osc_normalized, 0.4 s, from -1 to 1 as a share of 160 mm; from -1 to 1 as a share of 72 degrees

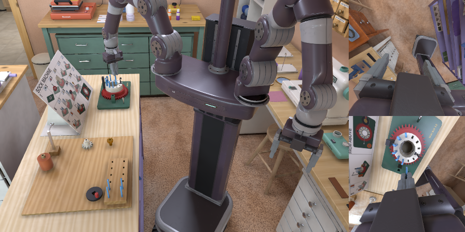R -23 -577 1004, 1 1 -100, -95 31 -1, 4. L 271 388 1154, 0 0 -100, 0 -100 0, 94. Base. Camera 924 372 1738, -68 -40 -62, -53 85 3

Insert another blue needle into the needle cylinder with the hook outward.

[-0.058, -0.051, -0.122, -0.002, -0.001, -0.043, 1.00, 0.000, -0.001, 0.000, 0.000, 0.000, 0.000, -1.00, 0.000, 0.000, 0.000]
